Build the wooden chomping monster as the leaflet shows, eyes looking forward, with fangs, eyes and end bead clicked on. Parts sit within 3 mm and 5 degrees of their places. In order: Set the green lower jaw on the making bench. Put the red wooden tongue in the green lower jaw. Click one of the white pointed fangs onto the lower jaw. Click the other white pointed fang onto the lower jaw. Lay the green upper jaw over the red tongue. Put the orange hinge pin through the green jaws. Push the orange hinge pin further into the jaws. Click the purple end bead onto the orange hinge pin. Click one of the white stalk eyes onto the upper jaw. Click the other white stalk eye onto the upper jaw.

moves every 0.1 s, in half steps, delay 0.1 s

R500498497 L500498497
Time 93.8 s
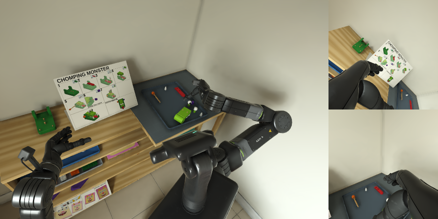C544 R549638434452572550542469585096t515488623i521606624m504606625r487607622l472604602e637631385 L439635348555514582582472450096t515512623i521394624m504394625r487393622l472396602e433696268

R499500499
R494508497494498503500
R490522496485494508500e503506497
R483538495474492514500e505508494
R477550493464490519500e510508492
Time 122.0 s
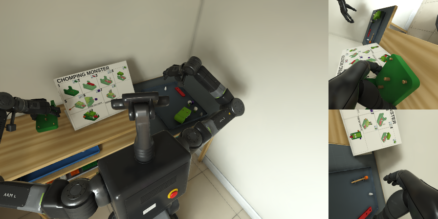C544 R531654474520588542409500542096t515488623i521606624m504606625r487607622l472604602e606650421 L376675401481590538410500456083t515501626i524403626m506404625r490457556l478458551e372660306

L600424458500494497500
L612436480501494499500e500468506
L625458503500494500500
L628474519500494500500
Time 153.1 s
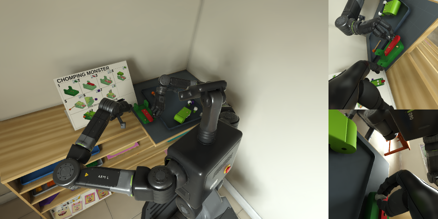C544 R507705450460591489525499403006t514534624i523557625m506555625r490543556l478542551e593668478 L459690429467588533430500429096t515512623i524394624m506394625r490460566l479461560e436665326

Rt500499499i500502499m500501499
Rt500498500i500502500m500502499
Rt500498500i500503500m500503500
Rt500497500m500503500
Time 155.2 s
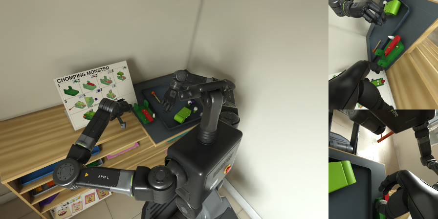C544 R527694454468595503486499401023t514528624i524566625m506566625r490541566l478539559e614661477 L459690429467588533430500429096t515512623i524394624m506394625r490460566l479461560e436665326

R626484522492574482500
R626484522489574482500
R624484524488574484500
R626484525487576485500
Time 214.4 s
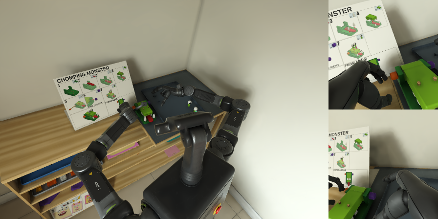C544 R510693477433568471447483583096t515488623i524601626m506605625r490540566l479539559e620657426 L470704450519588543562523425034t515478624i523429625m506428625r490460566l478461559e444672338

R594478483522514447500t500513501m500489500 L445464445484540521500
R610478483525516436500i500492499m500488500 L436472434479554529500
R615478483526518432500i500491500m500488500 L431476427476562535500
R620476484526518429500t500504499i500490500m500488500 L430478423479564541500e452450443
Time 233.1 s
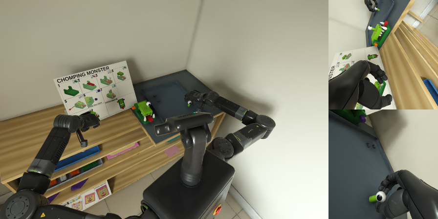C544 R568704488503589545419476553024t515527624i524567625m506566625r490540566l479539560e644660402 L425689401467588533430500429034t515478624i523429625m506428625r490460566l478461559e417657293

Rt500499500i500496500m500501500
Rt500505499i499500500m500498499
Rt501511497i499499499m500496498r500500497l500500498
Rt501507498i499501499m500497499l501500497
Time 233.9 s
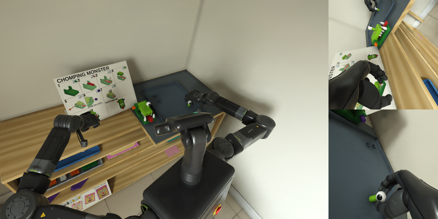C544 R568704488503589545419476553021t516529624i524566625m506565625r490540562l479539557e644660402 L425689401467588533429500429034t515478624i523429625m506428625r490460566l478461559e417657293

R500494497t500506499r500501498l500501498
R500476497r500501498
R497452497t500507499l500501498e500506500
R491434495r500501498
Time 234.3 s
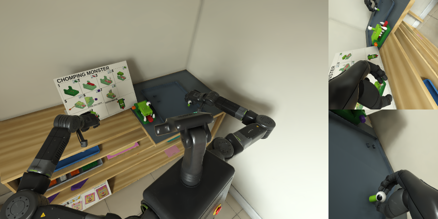C544 R568703488503590544419476553021t515529624i524565625m506565625r490541560l479540554e644660402 L425689401467588533429500429034t515478624i523429625m506428625r490460566l478461559e417657293

R483426490l500501499
R465416482500496500500r500501499
R445408474500492500500i499497500m500496498
R428402467500488500500r499501499l500500499
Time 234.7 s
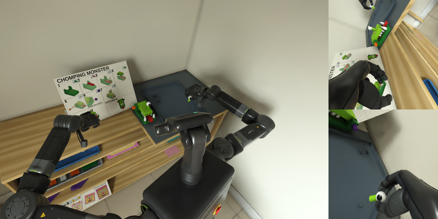C544 R565690487502589545418476553021t516529625i524566625m506565625r490542558l478541552e644660404 L425689401467588533429500429034t515478624i523429625m506428625r490460566l478461559e417657293

R416400462500488500500t499507498
R407410456500486500500i500497499
R397424453500486500500
R386446447500484500500
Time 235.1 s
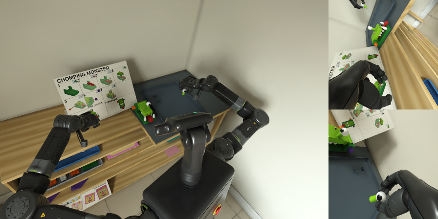C544 R550673480499589545415476546021t515529624i523565625m506565625r490542557l478541552e637657412 L425689401467588533430500429034t515478624i523429625m506428625r490460566l478461559e417657293

R380464445500482500500
R378484444499482499500e432468554
R378496444500482500500e427466550
R378512444500482500500e424468548
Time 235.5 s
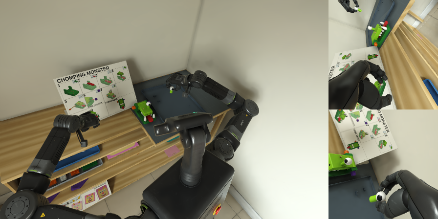C544 R527665470494590544410477536021t515529624i524565625m506565625r489542557l478541552e624652423 L425689401467588533430500429034t515478624i523429625m506428625r490460566l478461559e417657293

R378526444500482500500e420476543
R381540446501482499500
R390548449500482500500t501508498r500501499l500501500
R412556457500486500500m500495499
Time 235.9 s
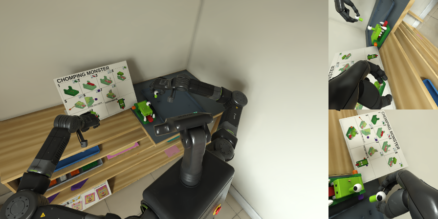C544 R507668461490590543406477527021t515529624i524565625m506565625r489542557l478541552e609647431 L425690401467588533429500429034t515478624i523429625m506428625r490460566l478461559e417657293

R433556466501490501500
R462554479501494501500
R482550487
R496532496
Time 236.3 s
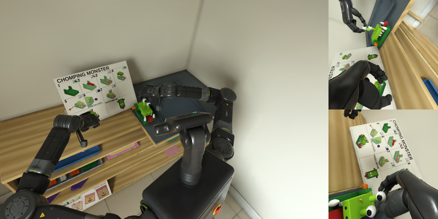C544 R490681453487590542404478518021t515529624i524565625m506565626r490543556l478542551e598648435 L425689400467588533429500429034t515478624i523429625m506428625r490460566l478461559e417657293

hold
hold
hold
R503500497503496500500
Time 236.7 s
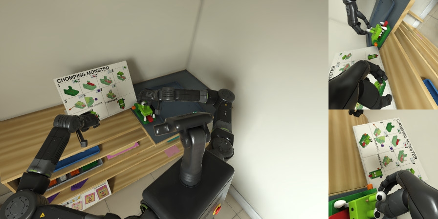C544 R489685453487590542404477518021t515529624i524565625m506565626r490543556l478542551e598650436 L425689400467588533429500429034t515478624i523429625m506428625r490460566l478461559e417657293

R506504497504492501500
hold
R504504498
R501506496
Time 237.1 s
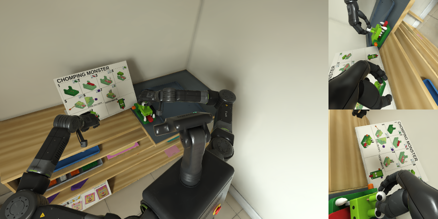C544 R490686453485589543404477514021t515529624i524565625m506565626r490543556l478542551e599651435 L425689400467588533430500429034t515478624i523429625m506428625r490460566l478461559e417657293

R501512496
R500510497
R500506497
hold
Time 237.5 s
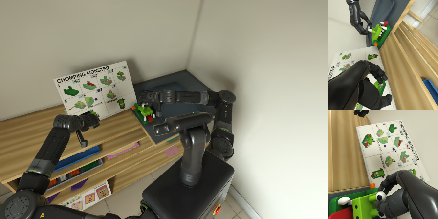C544 R490688452485589543404476514021t515529624i524565625m506565626r490543556l478542551e600651435 L425689401467588533429500429034t515478624i523429625m506428625r490460566l478461559e417657293

hold
R500498497
hold
hold
Rt500504499i500499500m500497499
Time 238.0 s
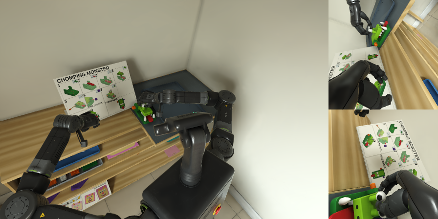C544 R490688452485589543404476514021t515529624i524565625m506565626r490543556l478542551e599652435 L425689401467588533429500429034t515478624i523429625m506428625r490460566l478461559e417657293

Rt501500500i500499500m500499500
Rt500499500i500501500m500501500
Rt500499500i500502500m500502500
Rt500498500i500503500m500503500
Rt500497500i500503500m500503500
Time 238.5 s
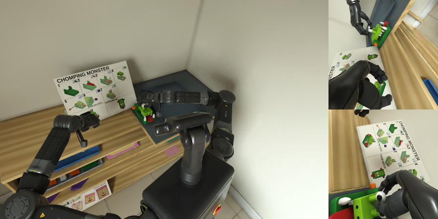C544 R490688452485589543404476514024t515527624i524567625m506566626r490543556l478542551e599652435 L425689401467588533429500429034t515478624i523429625m506428625r490460566l478461559e417657293

Ri500501500m500503500r500499501l500500501
Rr500498503l501498503
R501492496r501497504l501497505
R504484493i500501500r500499506l501499504
R504476493493498496500r500499504l500500503e496480499
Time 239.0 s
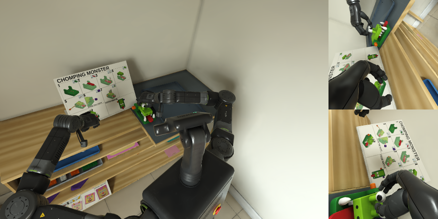C544 R490688452485589543404476514030t515525624i524568625m506570626r490541559l478540554e599652435 L425689401467588533429500429034t515478624i523429625m506428625r490460566l478461559e417657293

R501474499478498491500r500500504l500500503
R498472509462496485500l500500502
R496476513448494480500r500500502
R496478513447494481500r500500502l501500501
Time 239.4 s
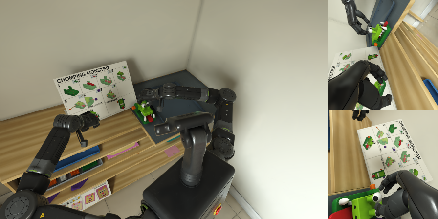C544 R491684452489594532403483516030t515524624i524569625m506570626r490540564l478540558e598648435 L425689400467588533430500429034t515478624i523429625m506428625r490460566l478461559e417657293

R495484509451494485500
R499492504468496490500
R500496500484498497500
R503496497496500499500l500499500
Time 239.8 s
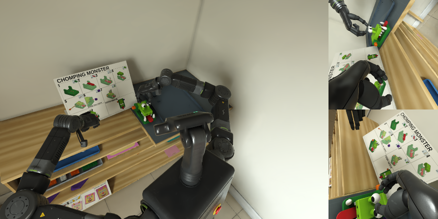C544 R490682453499600502401499514030t515524624i524570625m506570626r490540566l479540559e590646437 L425689401467588533429500429034t515478624i523429625m506428625r490460566l478461559e417657293

hold
R500498497
hold
hold
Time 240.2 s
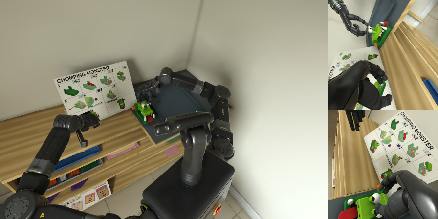C544 R490682453500600500401500514030t515524624i524570625m506570626r490540566l479539559e590646437 L425689400467588533429500429034t515478624i523429625m506428625r490460566l478461559e417657293

hold
R500498497
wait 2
R500500497t500506500i500495500m500493500
R500502497t500511500i500489500m500489499
R500504497t500506499i499498500m500497499r500500499
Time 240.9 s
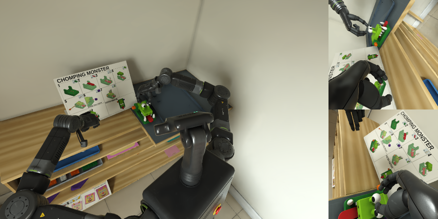C544 R490682453500600500401500514028t515525624i524569625m506568626r490540566l479539559e590646437 L425689401467588533429500429034t515478624i523429625m506428625r490460566l478461559e417657293

R501504499t501518494i498492497m500492496r500500497l500501498
Rt500502500i500496500m500497500r499500500l500500501
R501502499t501507498i500494499m500495499r500500499l501500500
R500502497t502516493i499490497m499492497r500501498l500500498
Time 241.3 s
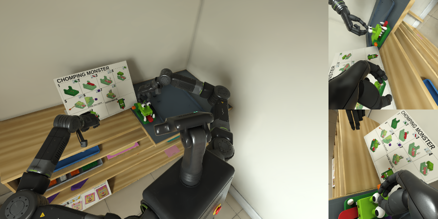C544 R490683453500600500401500514005t516539622i523559625m506558624r490540565l479539559e590646437 L425689401467588533429500429034t515478624i523429625m506428625r490460566l478461559e417657293

R500504497t499497502i500500501m500500501r500500501l500500501
R500506497t500503499i499498499m500498499r500500501l500501500
R500510497t499490504i501503502m501504503r500500502l500500502
R503516497r500500501
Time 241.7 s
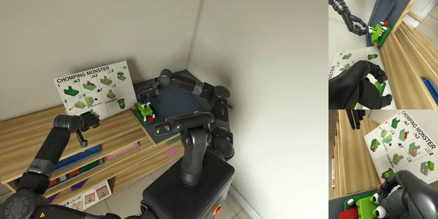C544 R490684453499600500401499514000t516543622i523555624m506556623r490540565l479539559e590647437 L425689400467588533429500429034t515478624i523429625m506428625r490460566l478461559e417657293

R503522497t499491503
R503524497t500493502m500505503
R503526497m500506504
Rm500508505
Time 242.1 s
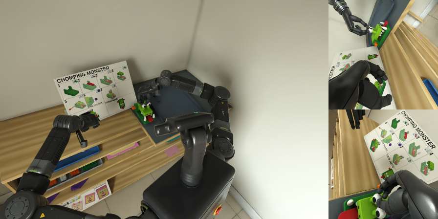C544 R490685453498600501401498514006t515535624i524559626m506554622r490540566l478539560e590647437 L425689400467588534430500429034t515478624i523429625m506428625r490460566l478461559e417657293

Rm500509506
R506514497m501510507
R506506497t500501500m501511507
R506492497t500502500m501511508
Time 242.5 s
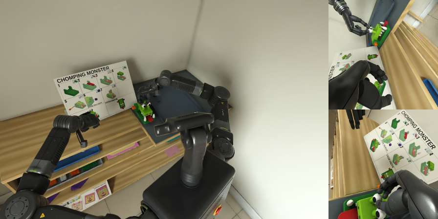C544 R489685453498600501401498514010t515532625i524559626m506555623r490540566l478539560e590647437 L425690400467588533430500429034t515478624i523429625m506428625r490460566l478461559e417657293

R504482496t500503499m501510505
R503476497t500503499m500498499
Rm500494496
hold
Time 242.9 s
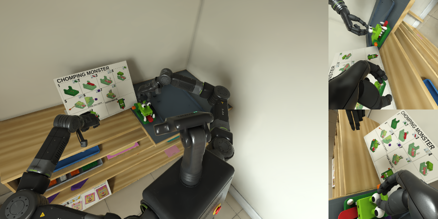C544 R490683453500600500401500514011t515535624i524559626m507563628r490540566l478539560e590647437 L425689401467588533429500429034t515478624i523429625m506428625r490460566l478461559e417657293

Rm500496498
hold
R501484496t500494500i500505500m500505500
R503462494501498499500t500489500i500511500m500511500e496482499
R510442483506488500500t500484500i500516500m500516500e500476497
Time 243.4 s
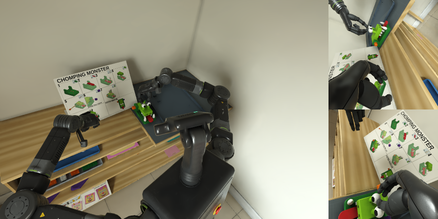C544 R490681453500600500401500514014t515532624i524561626m507561625r490540566l478539560e590646437 L425689401467588533430500429034t515478624i523429625m506428625r490460566l478461559e417657293

R522436464514474499500t500483500i500518500m500517500e517478494
R540436439523458502500t500484500i500515500m500516500e536484490
R556440418531442504500
R565446408534434507500
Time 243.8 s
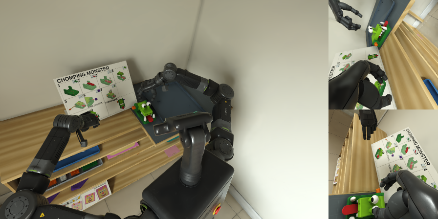C544 R495670446498599510400499495054t515513624i524582626m507582626r490540566l478539560e593642436 L425689401467588534429500429034t515478624i523429625m506428625r490460566l478461559e417657293

R568448405536430508500
R566450406533432511500
R564452409530434514500
R557460422526442513500
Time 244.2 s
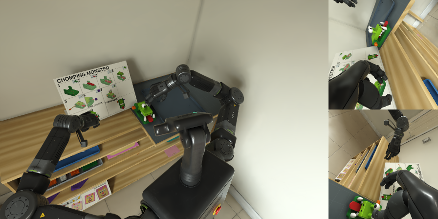C544 R507660429482594529412499452060t515509624i524584626m507585625r490540566l478539560e605643432 L425689400467588533429500429034t515478624i523429625m506428625r490460566l478461559e417657293

R544468440519454512500
R528480460512470508500
R513490480
hold
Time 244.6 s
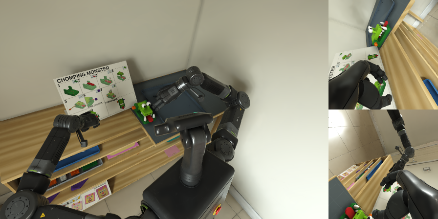C544 R514654420467588534428500431060t515509624i524584626m507585625r490540566l478539560e613645429 L425689400467588533430500429034t515478624i523429625m506428625r490460566l478461559e417657293

hold
hold
hold
hold
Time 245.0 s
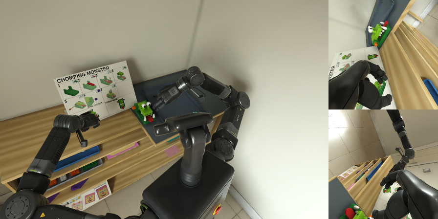C544 R515654419467588533429500430060t515509624i524584626m507585625r490540566l478539560e614645429 L425689401467588533429500429034t515478624i523429625m506428625r490460566l478461559e417657293

hold
hold
hold
hold
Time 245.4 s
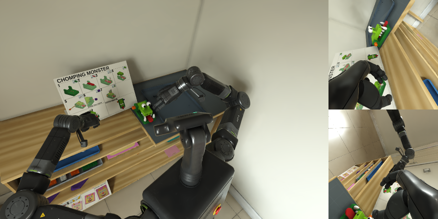C544 R515654419467588533429500430060t515509624i524584626m507585625r490540566l478539560e614645429 L425689401467588533429500429034t515478624i523429625m506428625r490460566l478461559e417657293

hold
